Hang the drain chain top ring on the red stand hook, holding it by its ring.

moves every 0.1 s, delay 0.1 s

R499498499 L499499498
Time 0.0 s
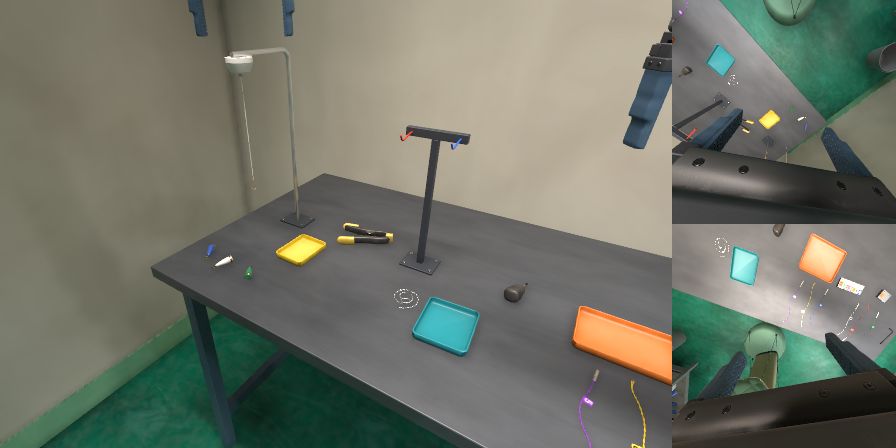C529 R592531342500600500600500501110e671484243 L468507394500600500400500499110e375474311

R499498498 L500502499500499500500
L503506499499498500493
L508514499498496500500
L514523500498494500492
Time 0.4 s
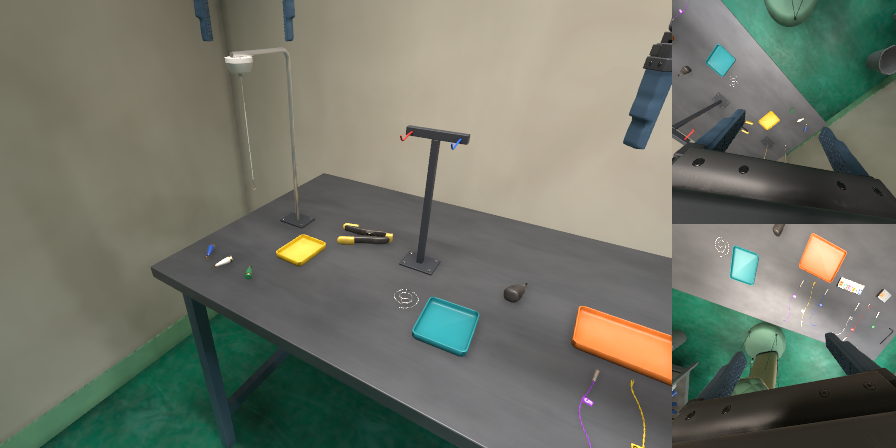C529 R592531342500600500600500501110e671484243 L470509395500600499400500497103e375475312

L520532501497491500500e516506517
L524539501496489500492e520507520
L527543501496488499500e521510523
L527542501496489499492e521512523
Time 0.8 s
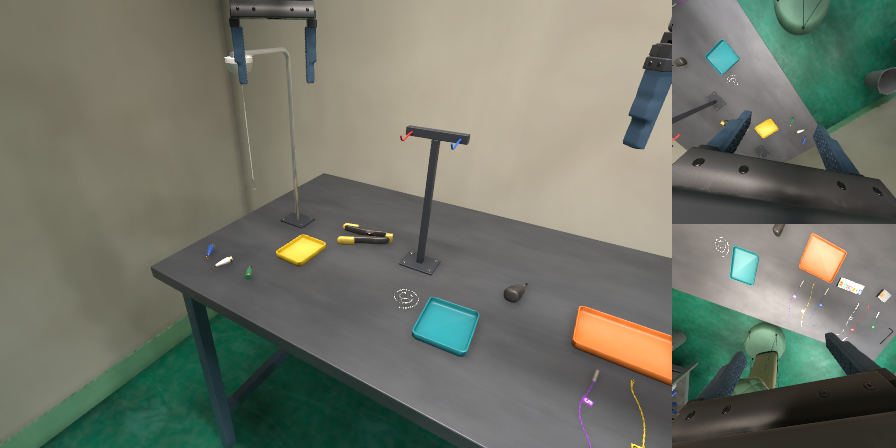C529 R592531342500600500600500501110e671484243 L480525395500600493402499483087e381477318

L527543501495488499500e522514524
L527543501495488498492e523515525
L526542501496488498500e522516524
L527543501496488498494e523518524
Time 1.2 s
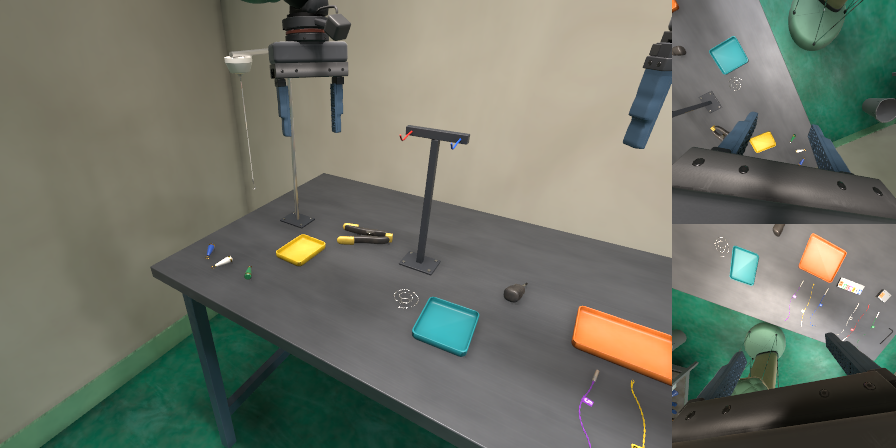C529 R592531342500600500600500501110e671484243 L492545396503599486406498465071e388481326

L527543501496489498500e524520525
L528542502497490498494e524521525
L527542502498491498500e524522524
L527544502497491498493e525524524
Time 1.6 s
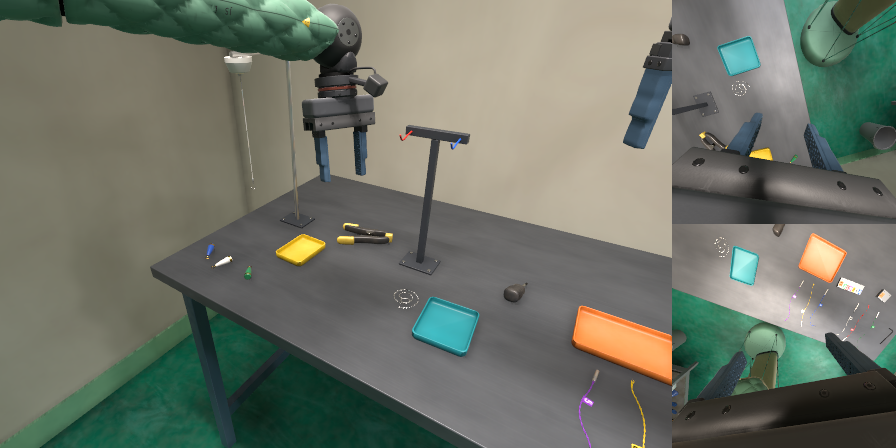C529 R592531342500600500600500501110e671484243 L505564398508598482413498450059e397487334

L526543503497491498500e525525523
L525542504497490498493e525526522
L525544504497489497500e525528522
L525544505497489497492
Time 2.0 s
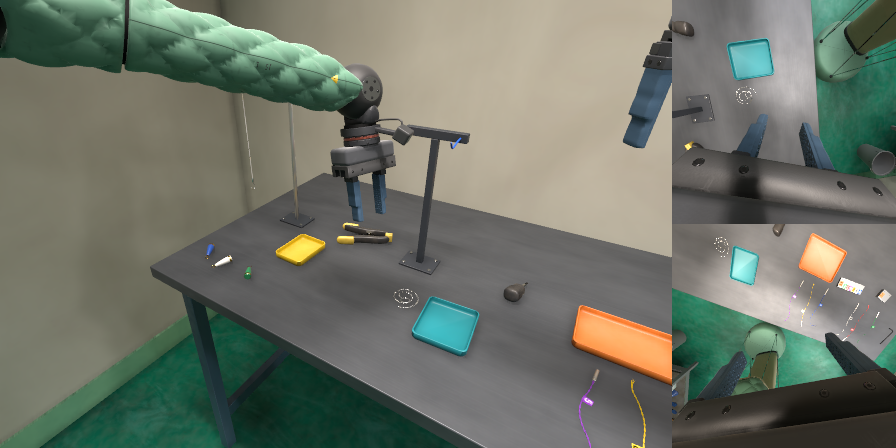C529 R592530342500600500600500501110e671483243 L517584400514597478422497438045e406496343

L525545505497489497500
L524543506497489497491e523533520
L524545507497488496500e524534519
L522545509497487496500e522536517
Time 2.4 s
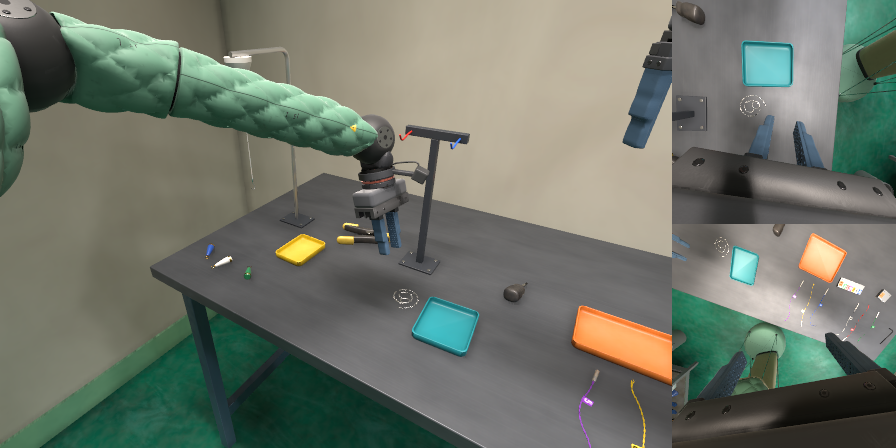C529 R591531342500600500600500501110e671484243 L529605403522595476434496425028e414508350

L521545509497487496500e520539516
L520543511498486495500e518539515
L517540511498487496500e517537513
L512535511498490496500e515535511
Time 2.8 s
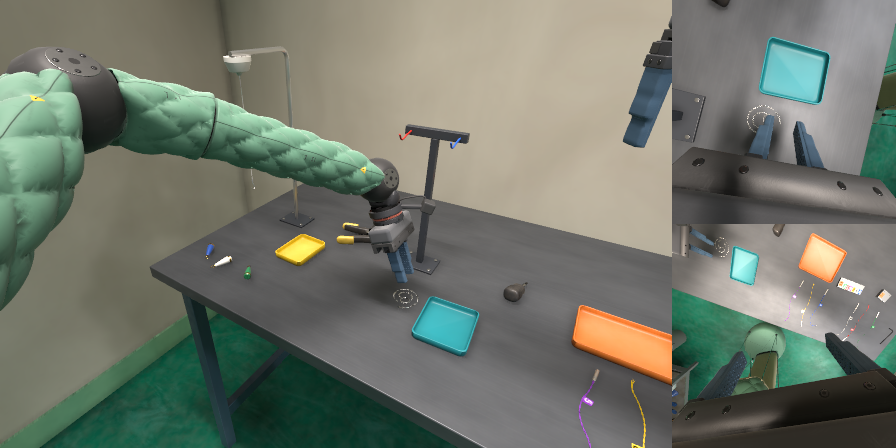C529 R591530341500600500600500501110e670483243 L538625407532592477450495414028e421521356

L509526509499494497500e513529508
L505516505500497499500e512522506
L502508502501499500500
hold
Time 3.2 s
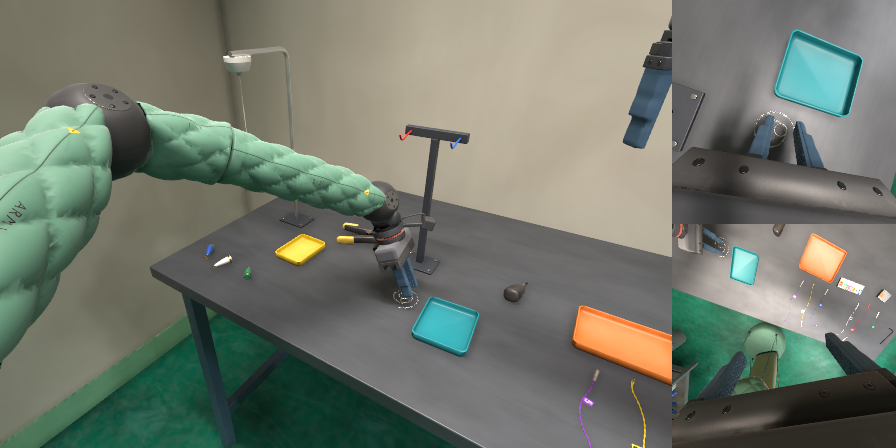C529 R591530341500600500600500501110e670483242 L542636411536590478457495410028e426531359

hold
hold
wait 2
L499498499
L498497499
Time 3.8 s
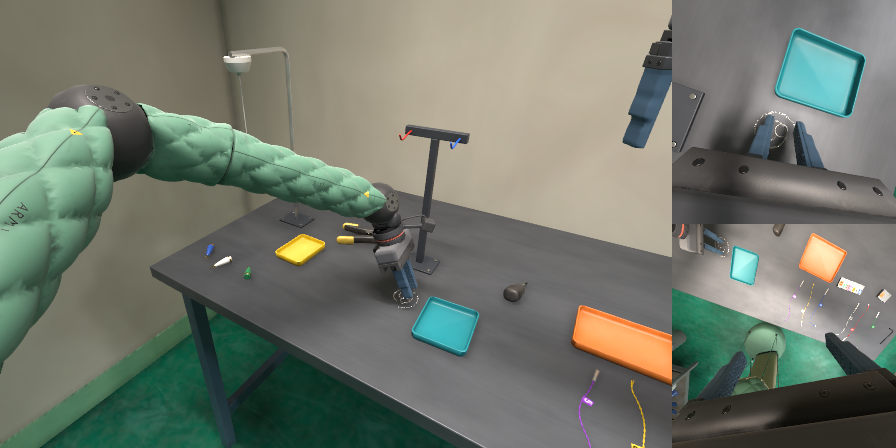C529 R591530341500600500600500501110e670483243 L542637411536591478457496410028e426532359

hold
L498497498
hold
L499498499
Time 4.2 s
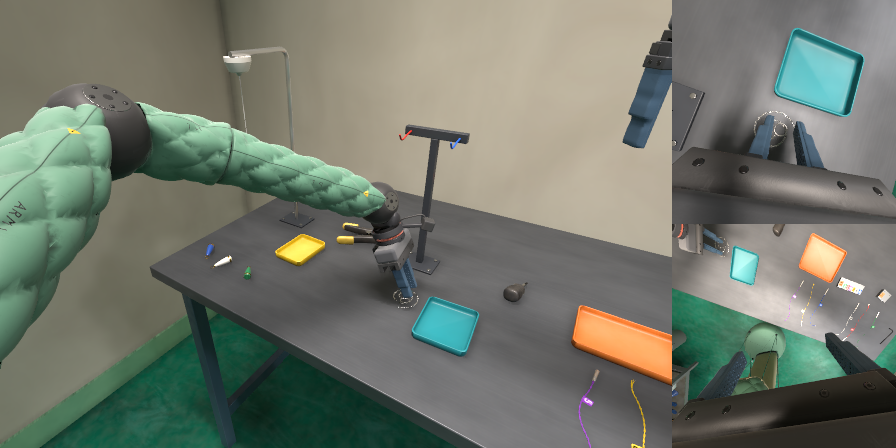C529 R591530341500600500600500501110e670483243 L542636411536591478457496410028e425531359

hold
L499501499500502500500
L498503498500503500500
L498504498500503500500
L498504499500504500500
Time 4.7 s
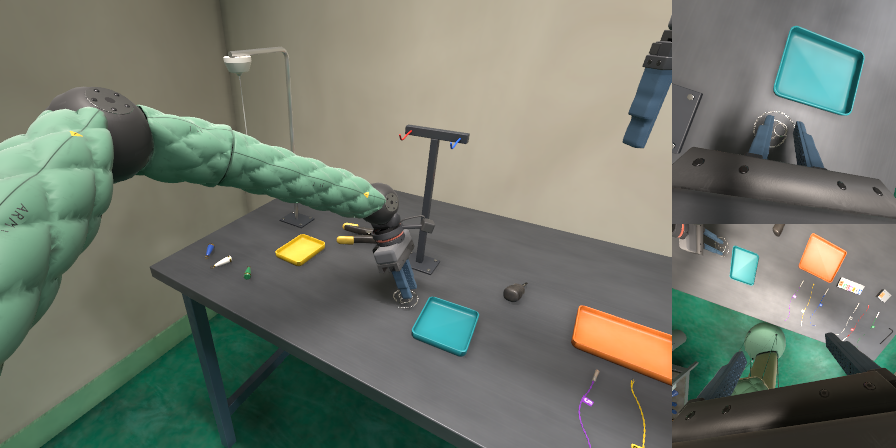C529 R591530341500600500600500501110e670483243 L541637411536591477455495411028e426532360

L498504499500504500500
L498504498500504500500
L499504498501504500500
L499504499
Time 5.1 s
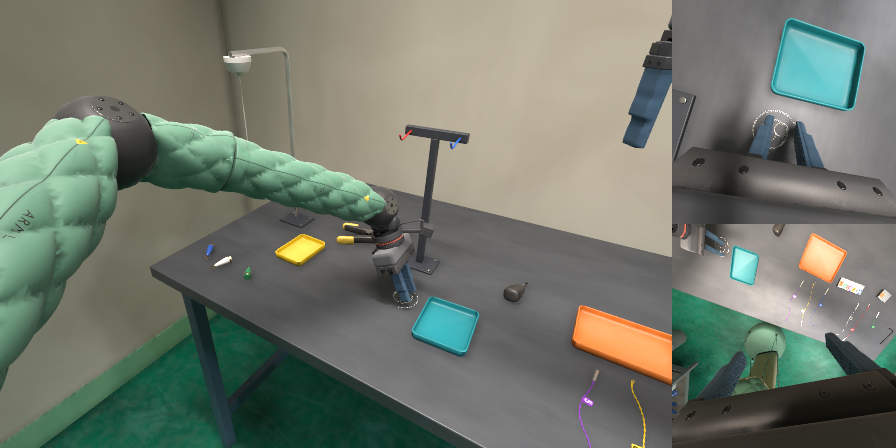C529 R591530341500600500600500501110e670483243 L541639411534590475449495414028e426535360

L499504499
L499504499
L499504499
L499504499
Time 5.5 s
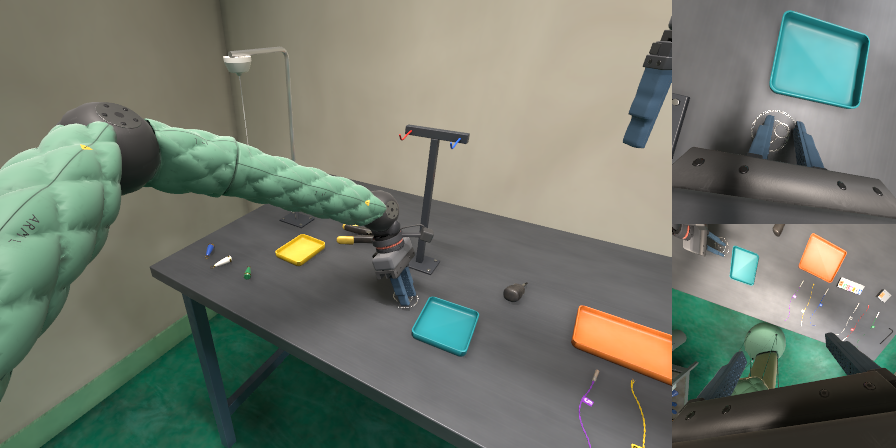C529 R591530341500600500600500501110e670483243 L541642411534591475448496415028e426537360

L499504498
L499498499
hold
hold
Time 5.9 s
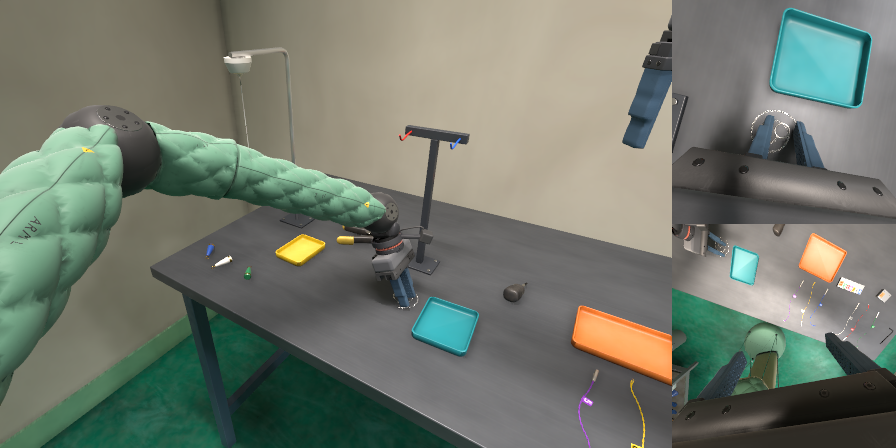C529 R591530342500600500600500501110e670483243 L541643411534591475448496415028e427538361

hold
hold
hold
L499498498500500500494
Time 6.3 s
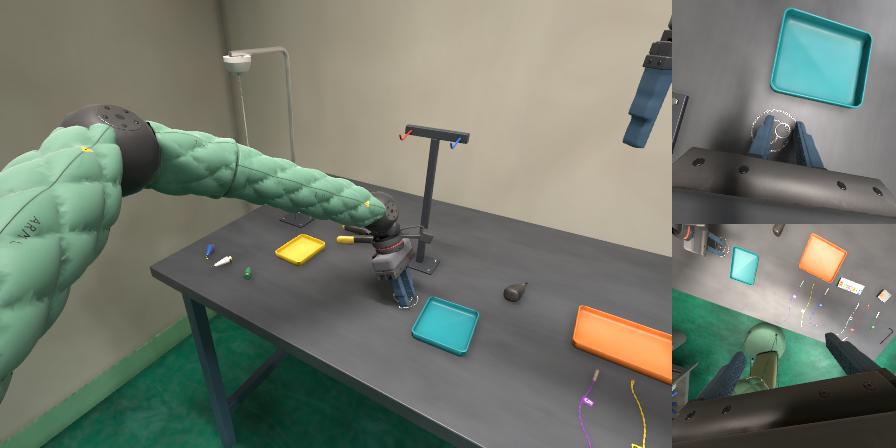C529 R591530341500600500600500501110e670483243 L541643411534591475448496415028e426538360

L499499498
hold
L499499499500500499494
hold
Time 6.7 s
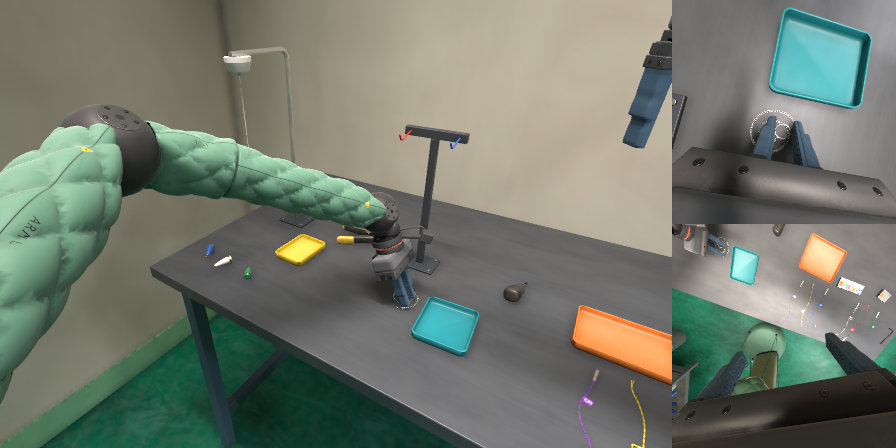C529 R591530341500600500600500501110e670483243 L541643411534591475448496415022e426538361

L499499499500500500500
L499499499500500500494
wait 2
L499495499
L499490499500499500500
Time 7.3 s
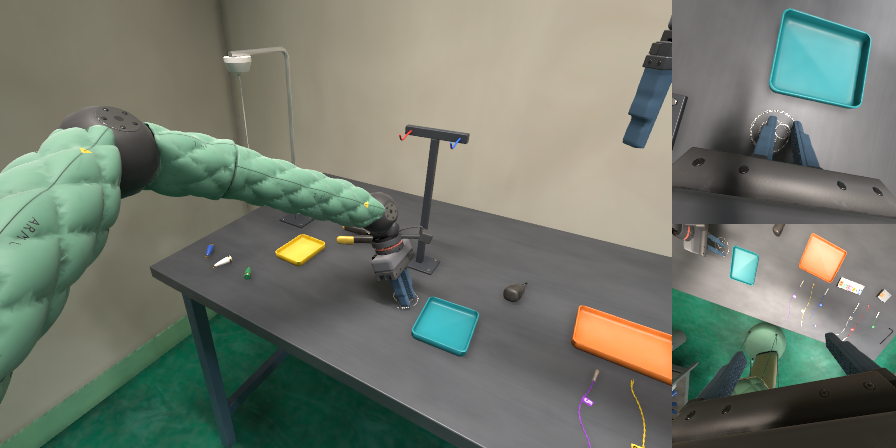C529 R591530341500600500600500501110e670483243 L541643411534590475448496415021e426538361

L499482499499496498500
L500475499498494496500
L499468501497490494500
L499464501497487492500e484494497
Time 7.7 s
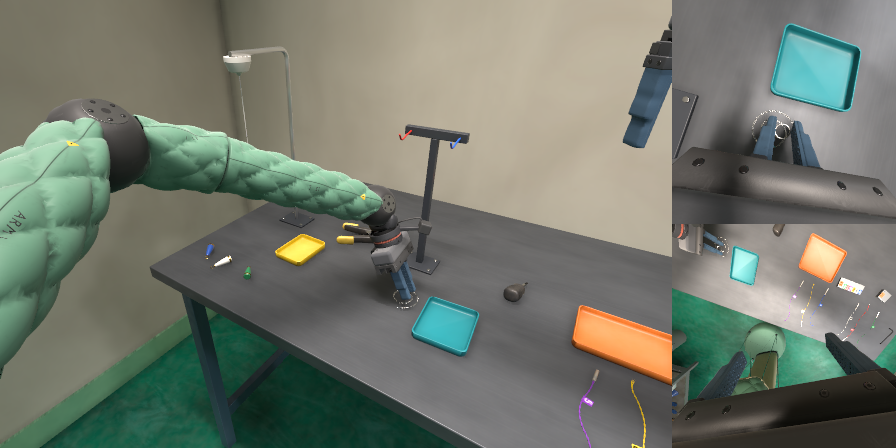C529 R591530341500600500600500501110e670483243 L541634411540588475454496411022e420534359

L499462500497486491500e480492495
L499460501497486491500e480493495
L499460502498485490500e479493494
L499461501498485490500e479492493
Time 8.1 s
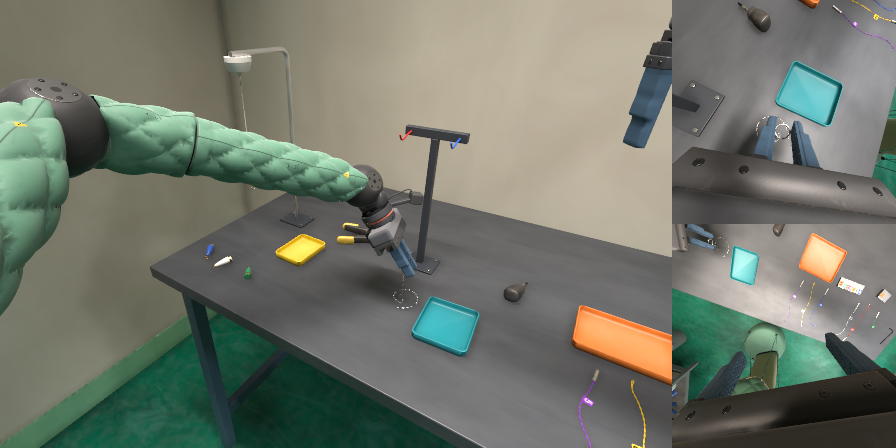C529 R591530341500600500600500501110e671484243 L541618412555581482474497404021e409527356

L499460501499485490500e480492493
L498461502499485490500e481490492
L497461503500484489500
L498462502501485490500
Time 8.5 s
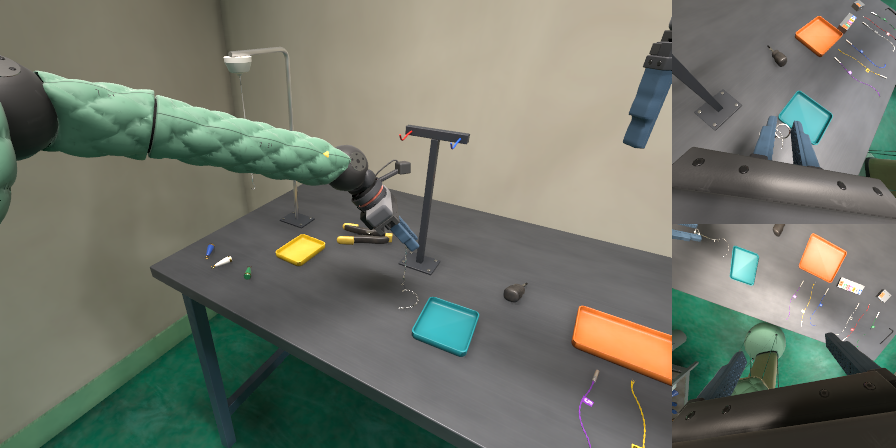C529 R592531341500600500600500501110e671484243 L541603413568573494494497400021e401521352

L498461503501486490500
L498461503501485490500
L497460503502485490500
L497459503503485491500
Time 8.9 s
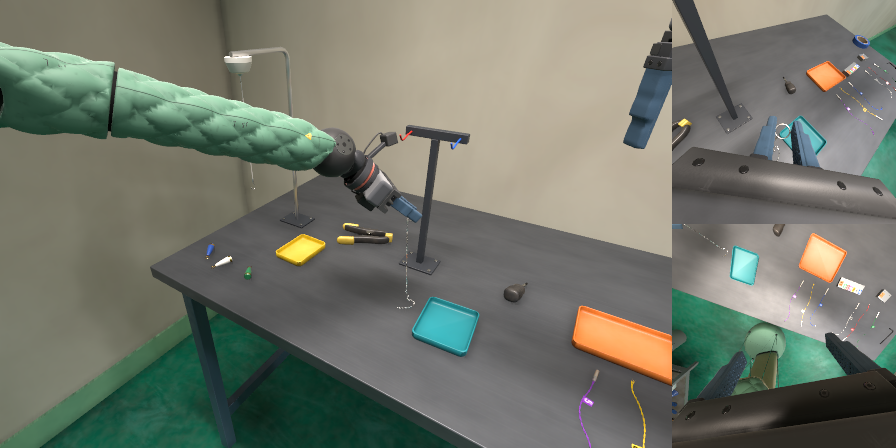C529 R592531341500600500600500501110e671484243 L541587415578561512517497401021e394512346

L496459505504485491500
L496460507504485491500
L495463509505485491500
L495468510505485491500
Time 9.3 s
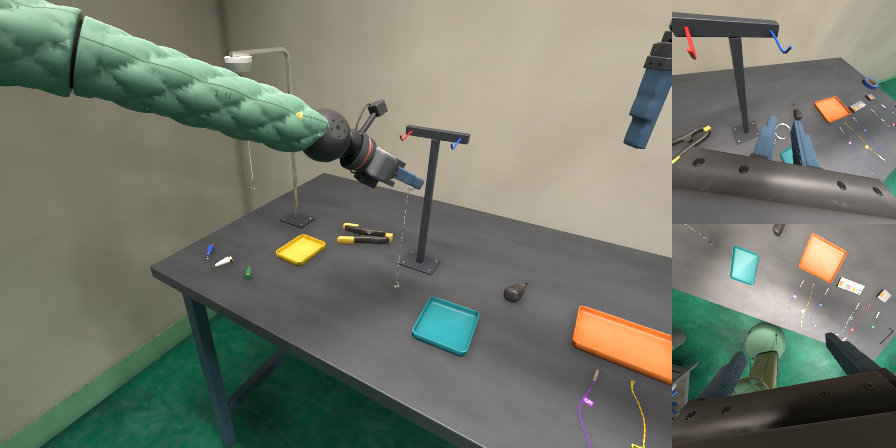C529 R592531342500600500600500501110e671484243 L539568418581547536541498409021e395491336

L495472512505484492500
L493474514506484492500e530467486
L493477516507484493500e530475490
L492481517507485493500e531481494
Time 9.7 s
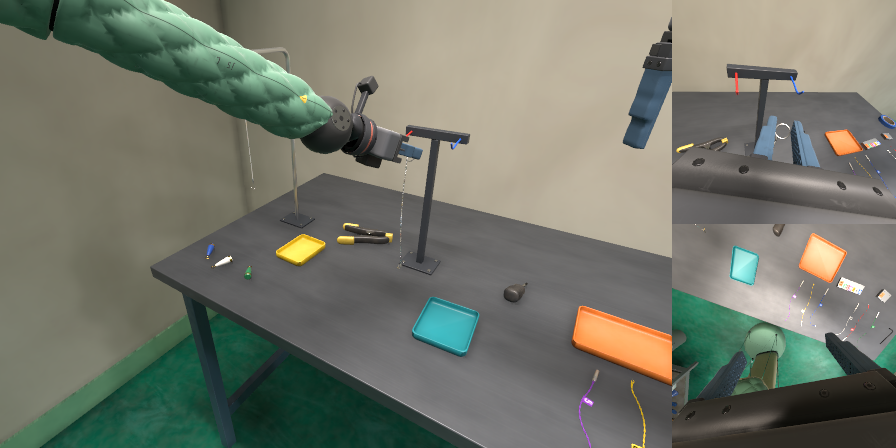C529 R592531342500600500600500501110e671484243 L537557423576535555559499419021e403478329

L491484519508485493500e529488499
L490488520508485494500e524498505
L491492520507486495500e517507510
L492495518506488495500e510514514
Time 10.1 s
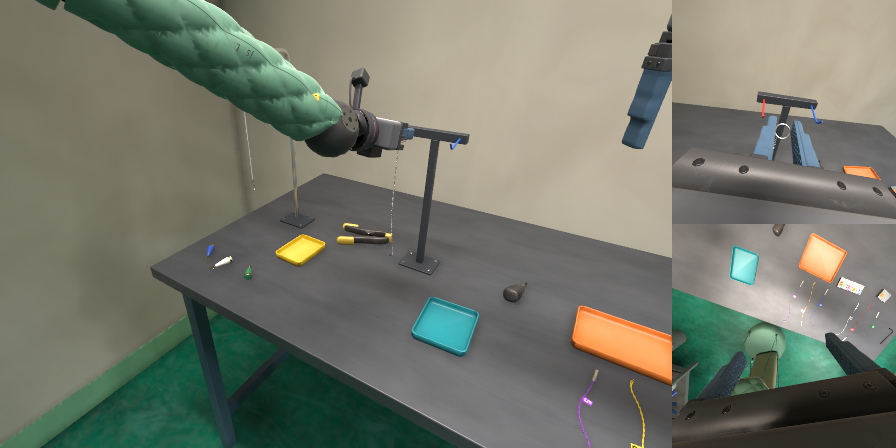C529 R592531342500600500600500501110e670484244 L533550433562519576577500436021e413471327

L494497512504492497500e505515514
L496498506503495498500e503513512
Le503510510
L499498499
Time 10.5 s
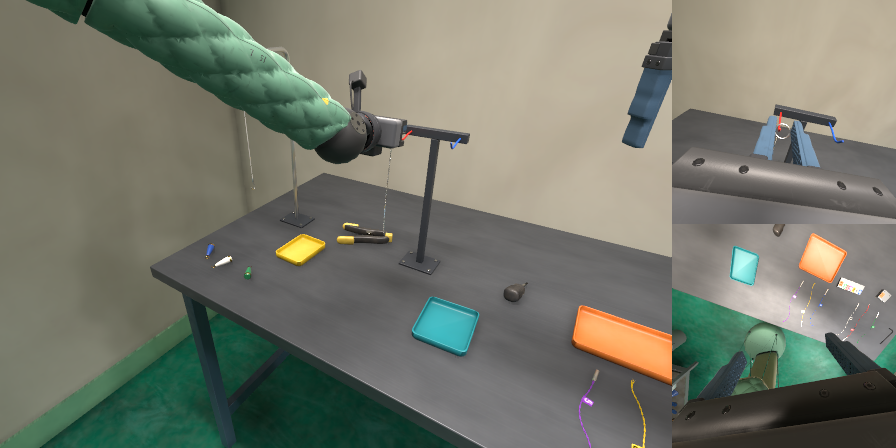C529 R591530342500600500600500501110e670483243 L531550438555513583583500445021e414474330

hold
hold
hold
hold
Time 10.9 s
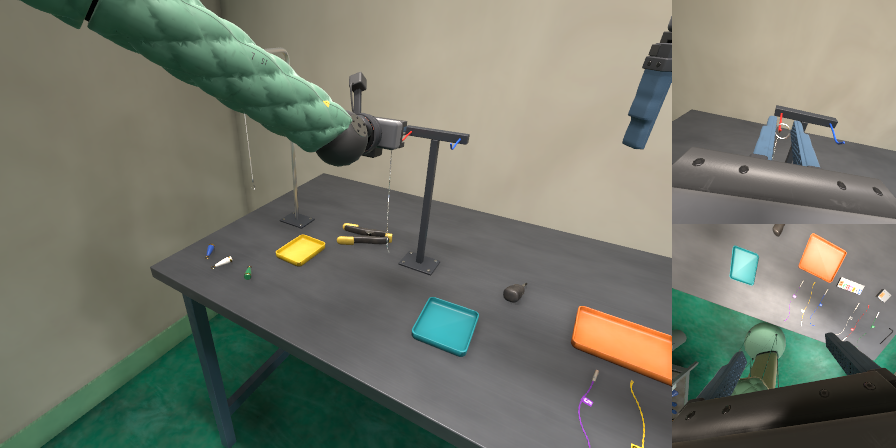C529 R592531342500600500600500501110e671484243 L531550439554512583584500445021e414475330

hold
hold
hold
hold
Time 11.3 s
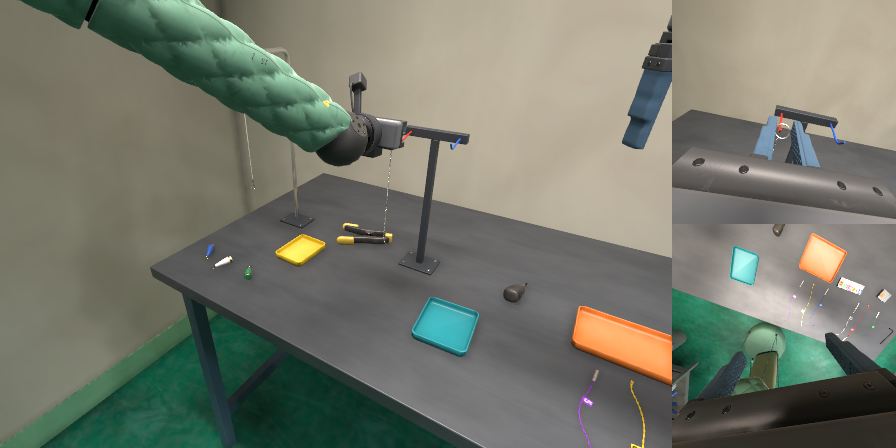C529 R592531342500600500600500501110e671484243 L531550439554512583584500445021e414475330

hold
L501501501e502512509
L503503505e501518514
L504505507e501520516
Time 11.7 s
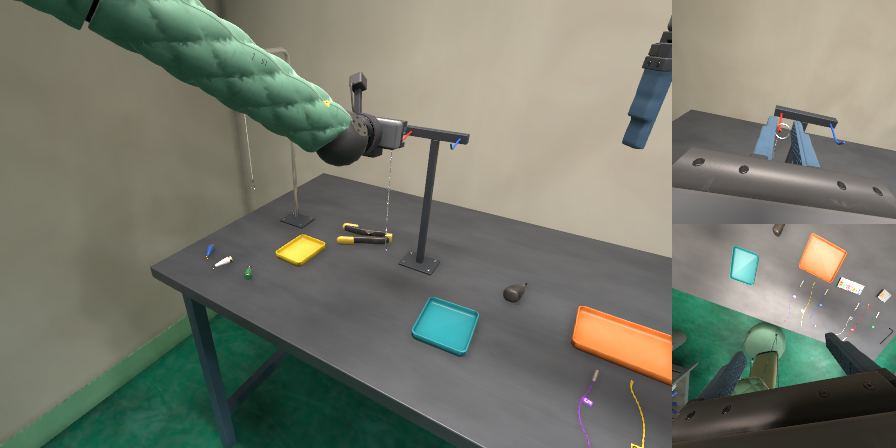C529 R592530342500600500600500501110e671484243 L532550439554512583584500445021e413475331

L504506508e502521517
L504506508e502522516
L504505506e502522516
L503505504e501521515
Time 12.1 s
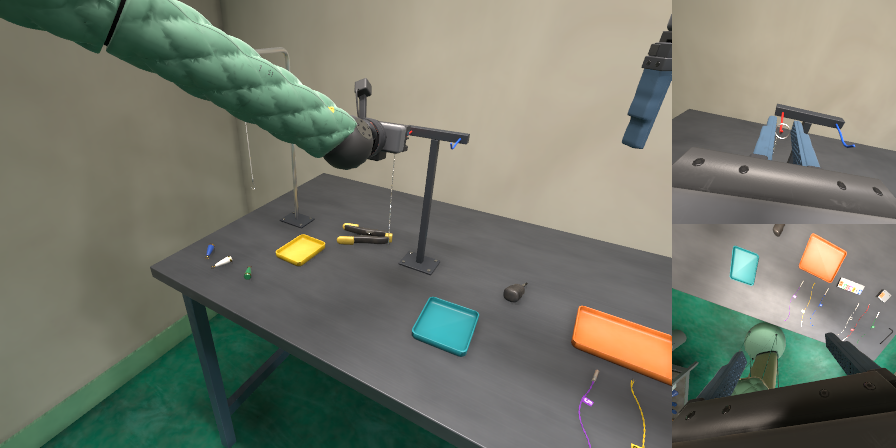C529 R592530342500600500600500501110e671483243 L535553443554513583584500445021e412484337

L502505504e500521514
L501506503e500521513
L501506503e500521513
L502505502e500521513
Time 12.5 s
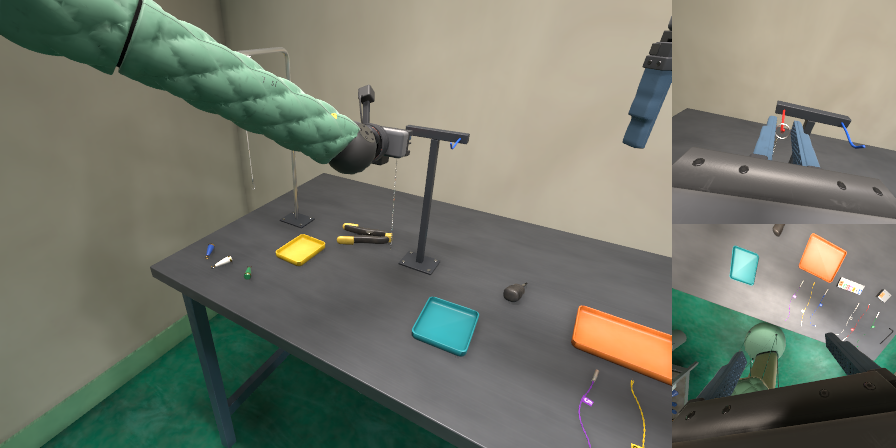C529 R592530342500600500600500501110e671484243 L536556445554513583584500445021e411489340

L501504502e500520512
L500501501e502514508
Le504509506
hold
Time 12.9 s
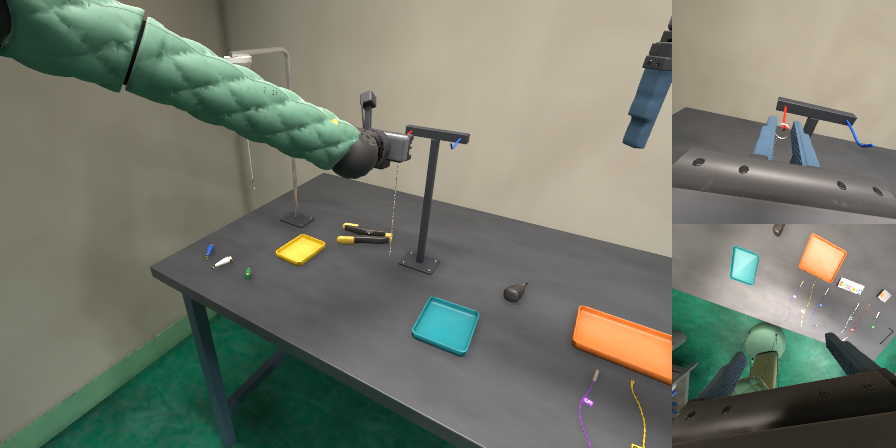C529 R592530342500600500600500501110e671484243 L537559447554512583584500445021e409494342

L499498498
hold
hold
hold
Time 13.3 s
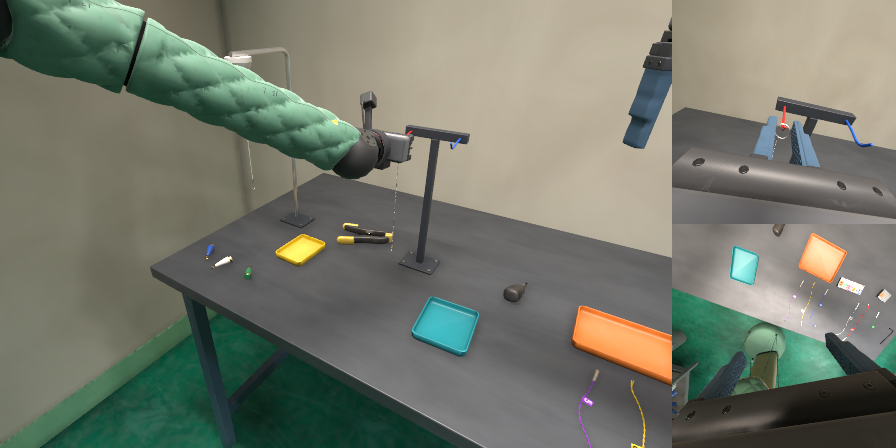C529 R592531342500600500600500501110e671484243 L537559447554512583584500445021e409494343

hold
hold
hold
hold
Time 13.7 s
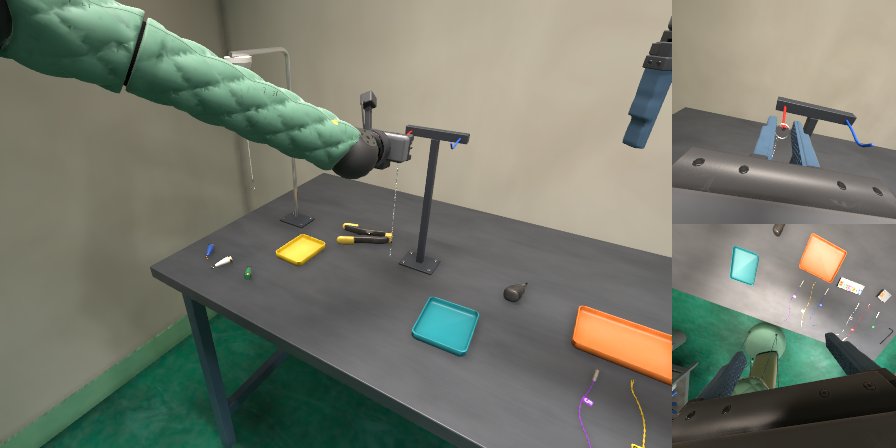C529 R592530342500600500600500501110e671484243 L537559447554512583584500445021e409494342

hold
hold
hold
hold
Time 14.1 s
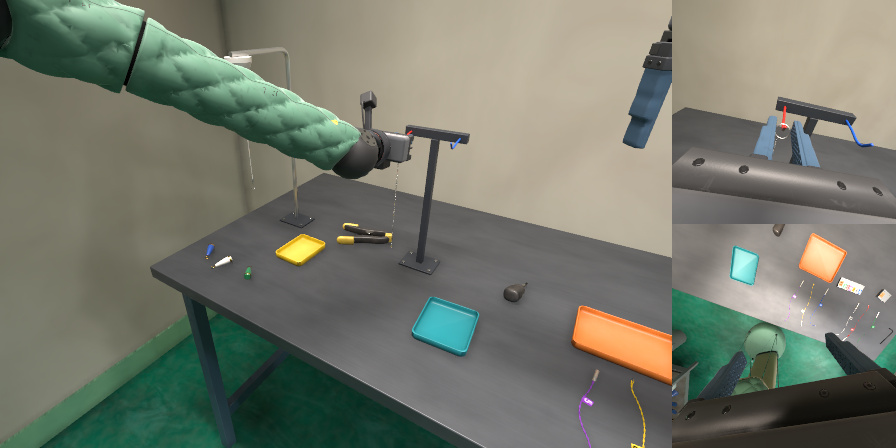C529 R592530342500600500600500501110e671484243 L537559447554512583584500445021e409494342

hold
hold
hold
hold
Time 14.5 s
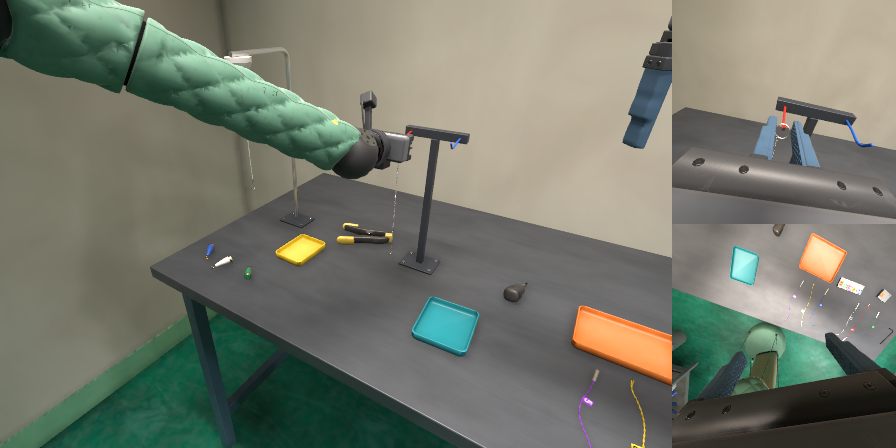C529 R592530342500600500600500501110e671484243 L537559447554512583584500445021e409494342

hold
hold
hold
hold
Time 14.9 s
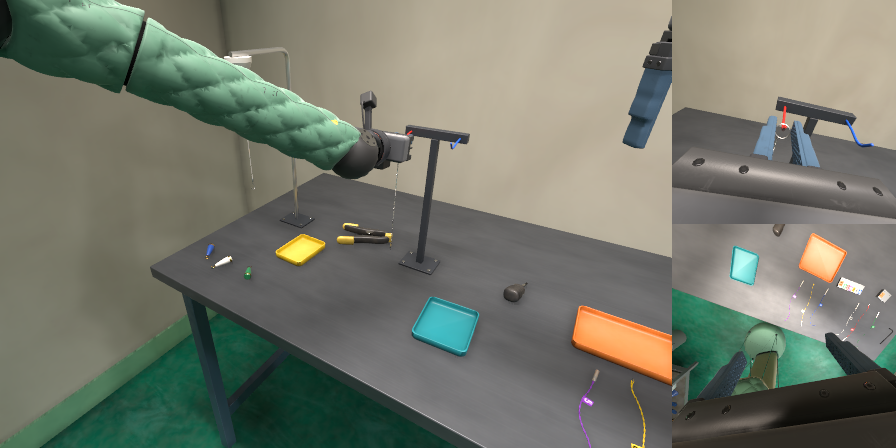C529 R592530342500600500600500501110e671484243 L537559447554512583584500445021e409494342

hold
hold
hold
hold
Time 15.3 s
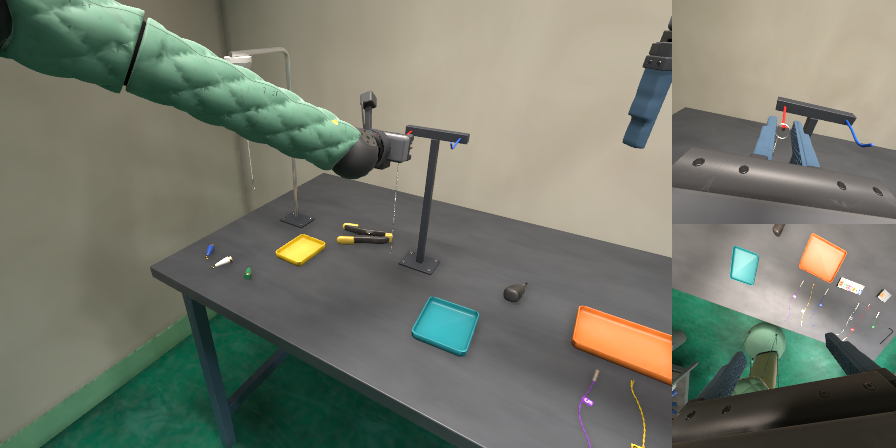C529 R592530342500600500600500501110e671484243 L537559447554512583584500445021e409494342

hold
L499498499500500500529
hold
hold
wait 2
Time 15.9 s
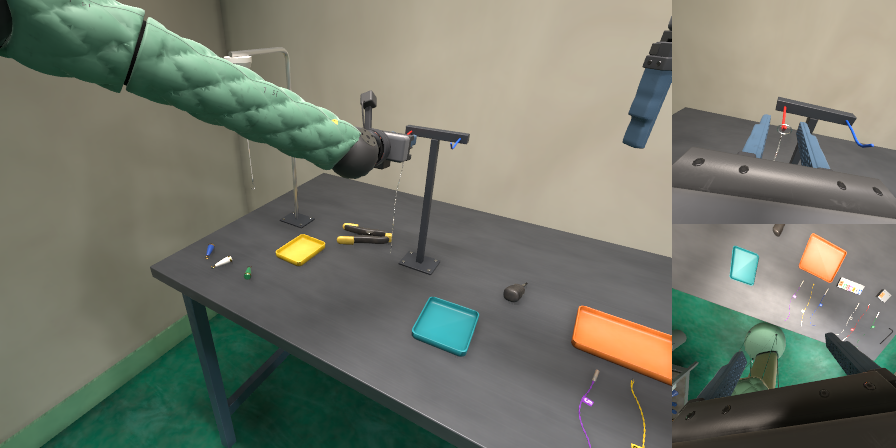C529 R592530342500600500600500501110e671484243 L537559447554513583584500445048e409494342

hold
L498498497
L496496495
L494493492
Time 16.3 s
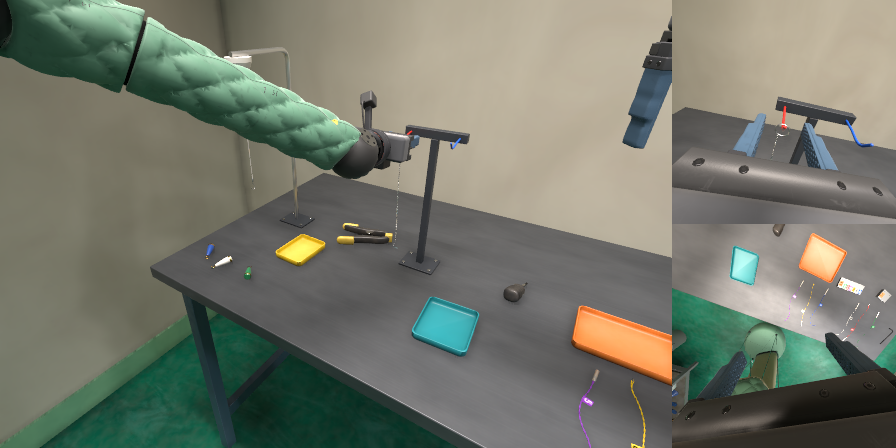C529 R592531342500600500600500501110e671484243 L537559446554513583584500445050e409494342

L490488486
L486484479500500500528
L483479474
L482477472500500500540
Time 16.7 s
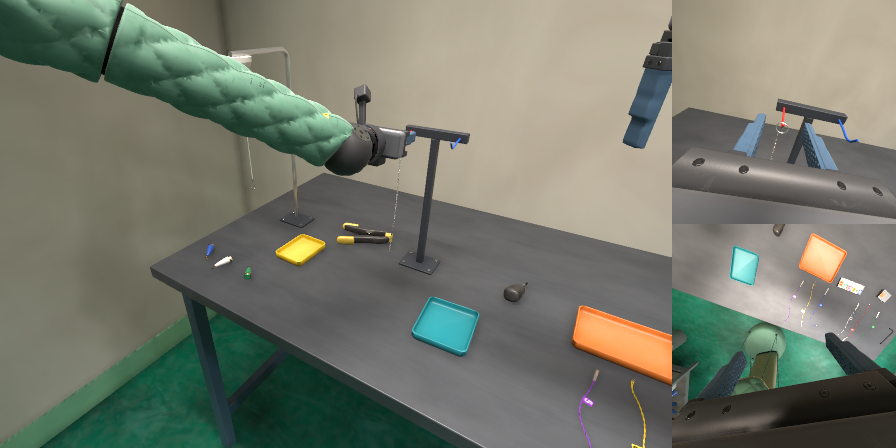C529 R592531341500600500600500501110e671484243 L533554441554512583584500445055e405489338

L484479475500500500525
L487485481500500500514
L492490488
L495493493
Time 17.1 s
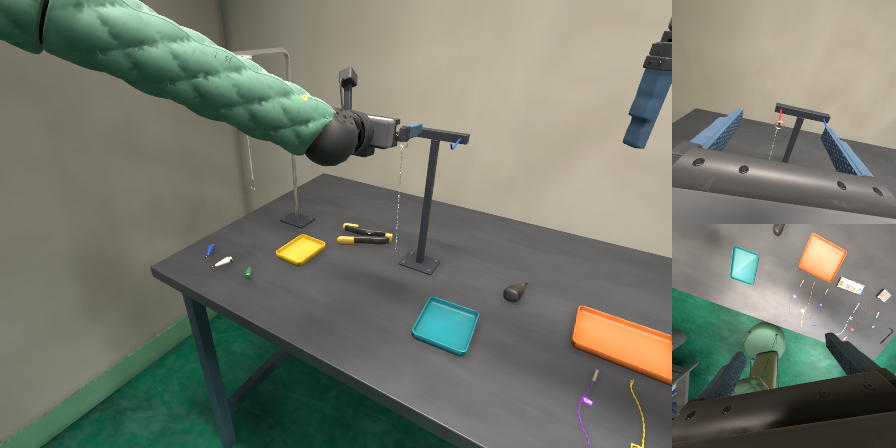C529 R592530342500600500600500501110e671484243 L527546431554512583584500445110e397482331

hold
L498498498
hold
hold
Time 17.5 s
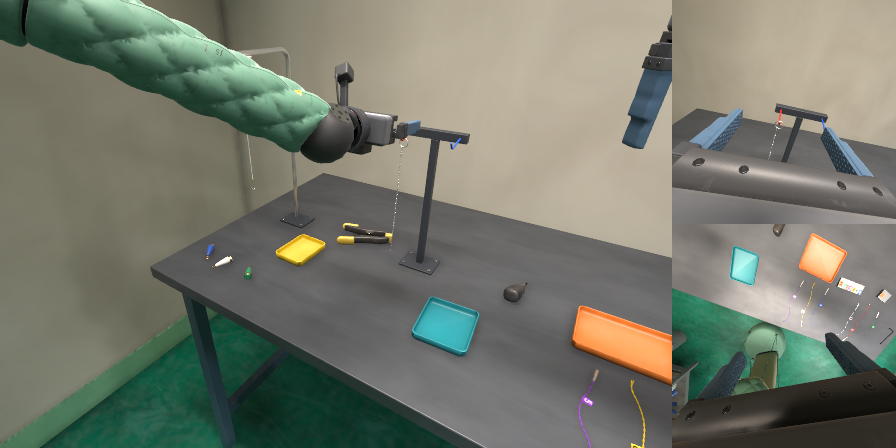C529 R592531342500600500600500501110e671484243 L525545429554513583584500445110e396481329

hold
hold
hold
hold
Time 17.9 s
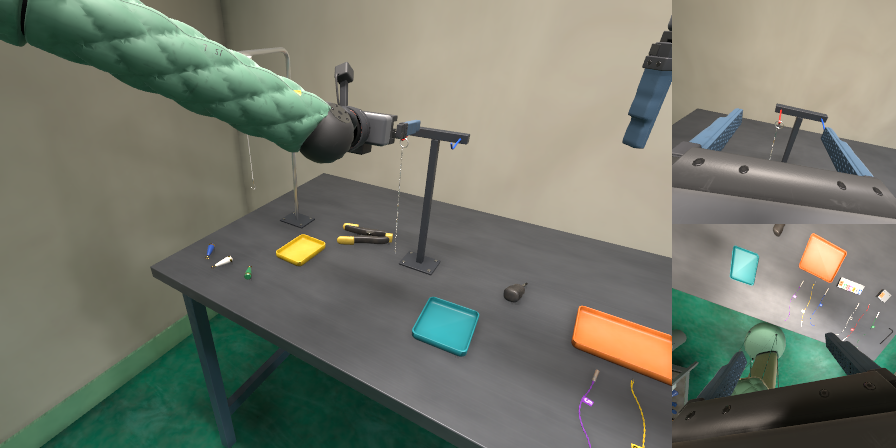C529 R592530342500600500600500501110e671484243 L525545429554513583584500445110e396481329

hold
hold
hold
hold
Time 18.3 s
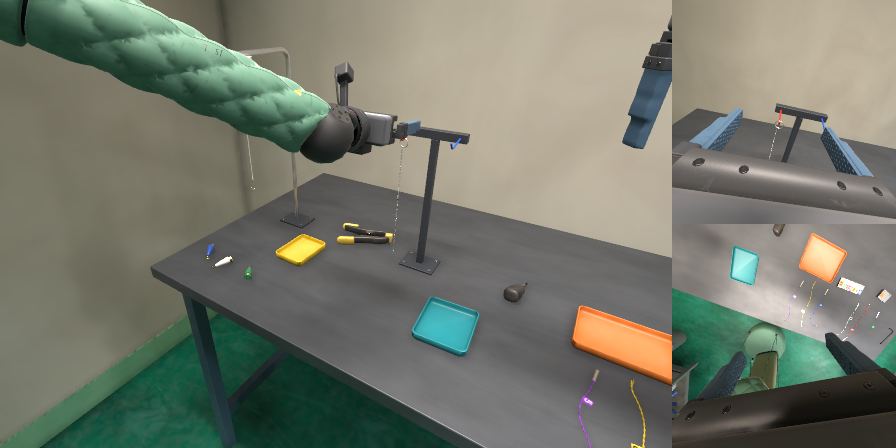C529 R592531342500600500600500501110e671484243 L525545429554513583584500445110e396481329

hold
hold
hold
hold
hold
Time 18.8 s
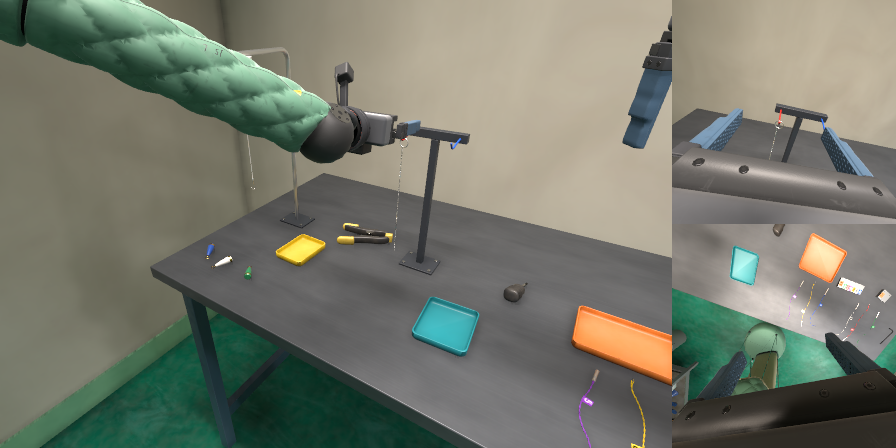C529 R592531342500600500600500501110e671484243 L525545429554513583584500445110e396481329

hold
hold
hold
hold
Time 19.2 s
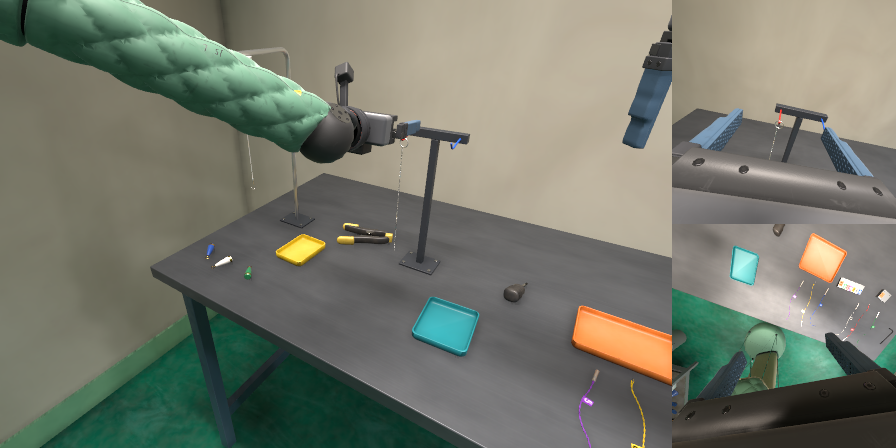C529 R592531342500600500600500501110e671484243 L525545429554513583584500445110e396481329

done
